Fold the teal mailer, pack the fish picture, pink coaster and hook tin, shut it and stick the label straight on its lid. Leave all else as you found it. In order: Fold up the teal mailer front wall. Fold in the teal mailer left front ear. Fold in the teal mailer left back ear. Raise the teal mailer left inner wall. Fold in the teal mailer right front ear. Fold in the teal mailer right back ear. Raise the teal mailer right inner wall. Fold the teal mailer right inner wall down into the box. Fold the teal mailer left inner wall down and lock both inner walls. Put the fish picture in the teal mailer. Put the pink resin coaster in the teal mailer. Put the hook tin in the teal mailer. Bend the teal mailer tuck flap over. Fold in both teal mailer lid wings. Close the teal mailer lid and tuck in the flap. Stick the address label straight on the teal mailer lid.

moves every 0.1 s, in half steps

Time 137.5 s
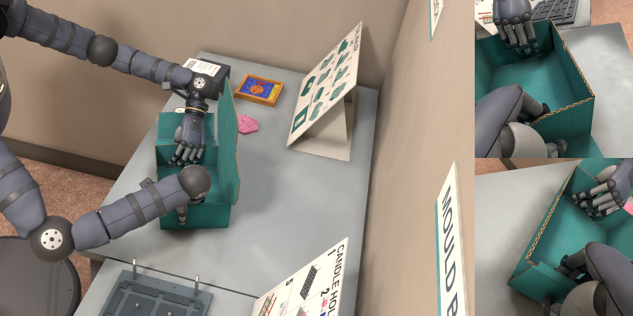C538 R494755516501600493490507599008t515540622i520562624m504564624r488564621l473563609e433721460 L484758577463592485476506597000t515461623i521447625m505448625r488448621l473434609e426710635

R502498509510500502500i500486495r500496499l500499500
R502498506513500502500t503525488 L496516504
R502498506517500501500
R502496506520500501500 Lt500486495m500509495
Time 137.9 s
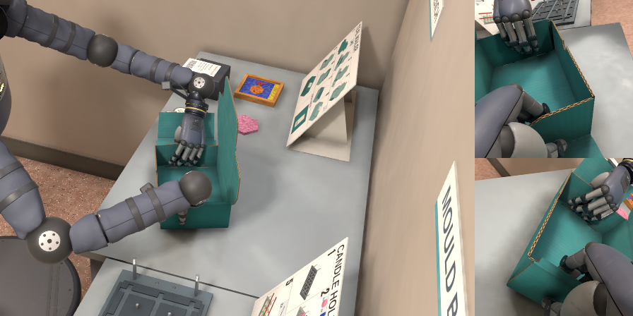C538 R494755516500600501490499599007t515540622i521561624m504563624r487563621l473563609e432722459 L484758577463592484476507597000t515461623i521447625m505448625r488448621l473434609e425710635

R502496506518500502500
R504496504517500501500l500498500
R502498506t503524489
Rr501496499
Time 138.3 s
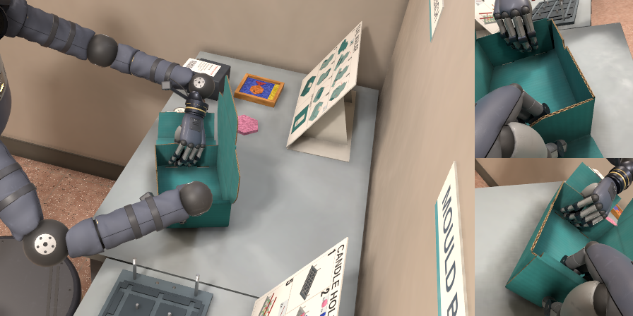C538 R494754516499599511490489599006t515540622i521561624m504563624r487564621l473564610e430723459 L483758577463591484475507597000t515461624i521448625m504448625r488448621l473434609e425710635

Rl500496499
R502498506 L497516500
hold
hold
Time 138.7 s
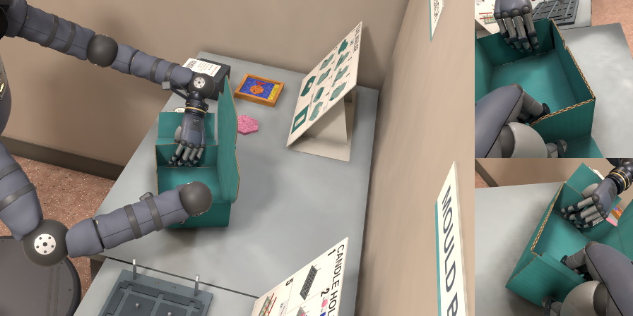C538 R494754516499599511489489599006t515541622i521561624m504563624r488563621l473564609e430723459 L484758577463591484475507597000t515461624i521448625m504448625r488448621l473434609e426710635

R504502507499500499500i499486495r500496499l501497499 Lt501489496i500503499m501507496
R505506506496500498500t503524488i499485494m501494497 Lt500496499i500501500m500502499r500501500
R505508506494500500500r500495498 Lt500501500i500499500m500499500r500499500l500499500
R505506506494500500500 Lt500502500i500498500m500498500r500497500l500498500
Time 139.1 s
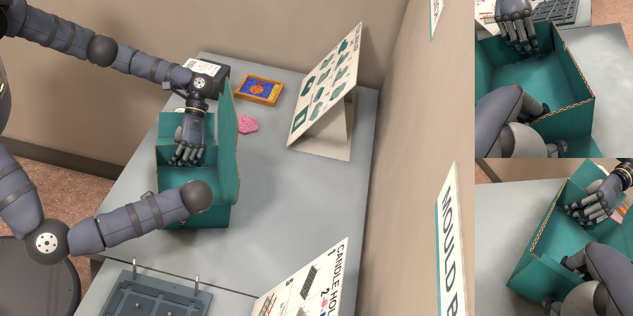C538 R494755516499600507489493599006t516541621i520561624m505562624r488563621l473563609e431722459 L484758577463591484475507597001t515462624i521447625m504447625r488447621l473433609e426710635

R505506506493500498500t502524488 L499512501t500503500i500497500m500497500r500496500l500496500
R505508506493500498500l500498500 L501506501502498506500t500505500i500496500m500496500r500495500l500495500
Rt502523489m500495498 L506502500501496504500t500514500i500487500m500487499r500488500l501490500
L507498499t500516501i500487501m500487500r500488500l500487500
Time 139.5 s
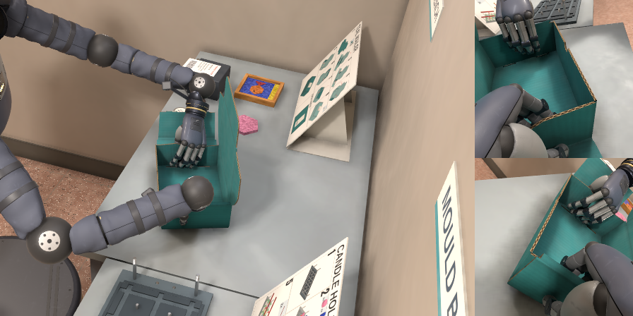C538 R495756517499600504488496599004t516542621i520560624m505562624r488562620l473563609e432722460 L484757576463591484474506596017t516469623i521437625m504437625r488437621l473424609e426710635

Rl500498499 L507494499500496503500t500516500i500490500m500490500r499491500l500487500
Rt502523489i500484494m500493498l501497499 L507490499503496500500t499513500i500496500
L504480499510500491500t499509500r499498500l500502500
L499468496518506481500t499503501l500507500
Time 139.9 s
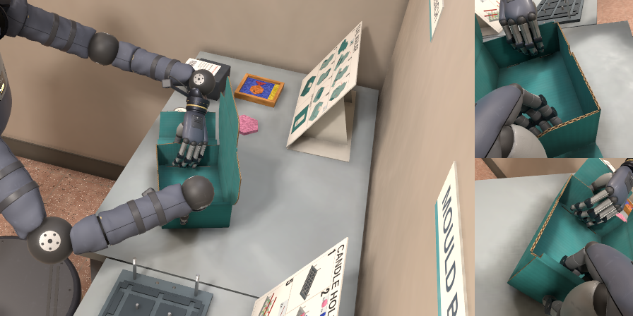C538 R495756517499600504488496599004t516542621i521560624m504561624r488562620l473562609e432722460 L485754576466593489473502596038t515484624i521431625m504431625r487431621l472417609e426709636

Rl500499500 L498462494524508476500t500495501l500508500
L496460496524508476500t500492500l500507500e503468527
L497440497516508475500t500493500l500507500
L499418499510508475500
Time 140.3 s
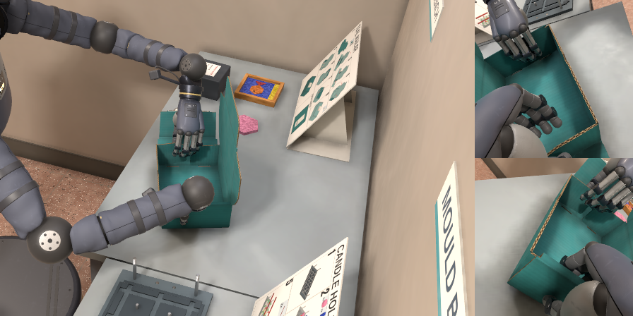C538 R495756517499600504488496599003t516542621i521560624m504561624r488562620l473563609e432721460 L485743576484599504479493597031t515477624i521431625m504431625r487430621l472427609e426703642

Rt501522490l500498500 L499404499506506476500
L497400503503506479500
L494408524495504486500
Rl501497499 L493420544489504491500
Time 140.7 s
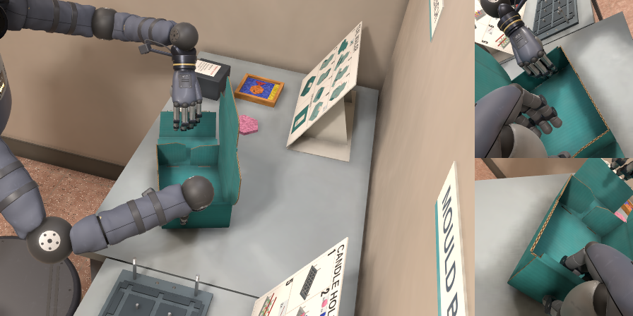C538 R495756517500600504488496599003t516542621i521560624m504561624r488562620l473563609e432722460 L485723579498600504481496598030t515476624i521431625m504431625r487430621l472428609e426695648

L497452535490502495500
L499484514
hold
hold
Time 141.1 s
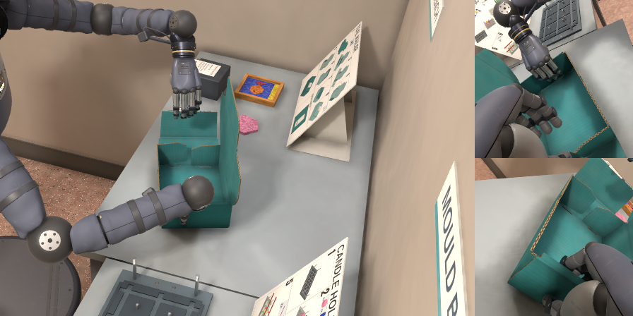C538 R495756517499600504488496599003t516542622i521560624m504561624r488562620l473562609e432722460 L484719582500600501482499598030t515476624i521431625m504431625r487430621l472428609e424694652

L499502514499498501500t500509500i500491500m500491500r500491500l500492500e492496515
L496504528497496500500t500517500i500482500m500483500r501486501l500483500
L494502535497496500500t500524500i500476500m500481501r500479501l500478497
L495502534499496499500t500521500i500481500m500480500r500481500l500482496
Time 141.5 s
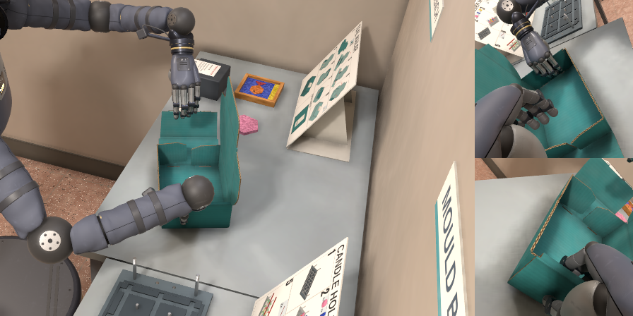C538 R495756517499600504488496599003t516542622i521560624m504561624r488562620l473562609e432722460 L483719587500600499479501598071t515496625i521409626m504412626r487411622l472408608e422694656

L495502534500494500500i500489500r500486499
L495502534499494501500
L495502534497496500500
Rt500521490i499484493m500494498r500495498 L494502532497496500500
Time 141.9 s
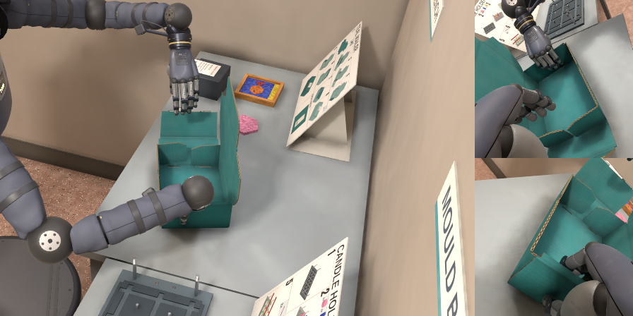C538 R495756517499600504488496599003t516542622i521560624m504561624r488562620l473562609e432722460 L482719595500600498476502597088t515505624i521402626m504402625r488401621l472401605e417695661

L494502535497496500500
L495502534500496500500
L495502534500494500500
L494502532497494500500
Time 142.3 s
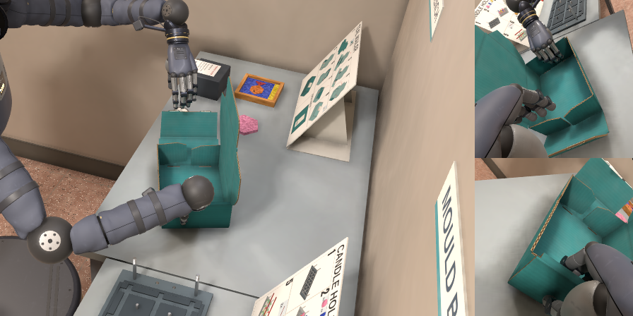C538 R495756517499600504488496599003t515542622i521560624m504561624r487562620l473562609e432722460 L480719602501600497472503596088t515505624i521402626m504402625r488401621l472401605e413695665

L495502534497496500500
L495502534500496500500
L495502534500496500500
L494502532497496500500
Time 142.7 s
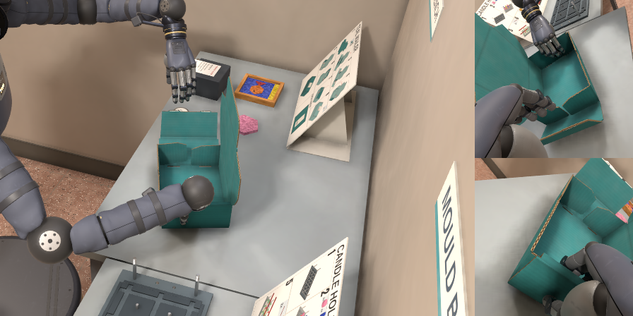C538 R495756517499600504488496599003t515542622i521560624m504561624r487562620l473562609e432722460 L479720609501600496469504595088t515505624i521402626m504402625r488401621l472401605e408696669

Rt500520491 L495502534497494500500
L494502535
L494502535500496500500
L495502531497496500500
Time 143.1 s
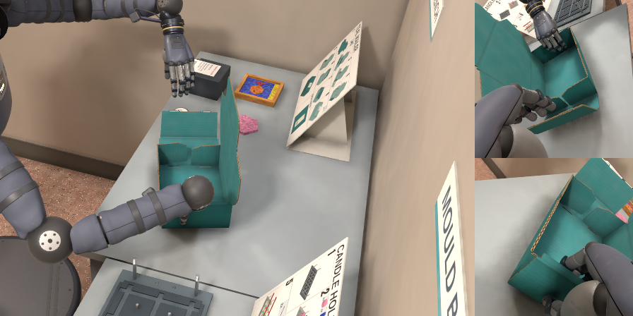C538 R495756517499600504488496599003t515542622i521560624m504561624r487561620l473562609e432722460 L477720616502600495466506594088t515505624i521402626m504402625r488401621l472401605e403696673

L498500518
L500500506500498500500
hold
hold
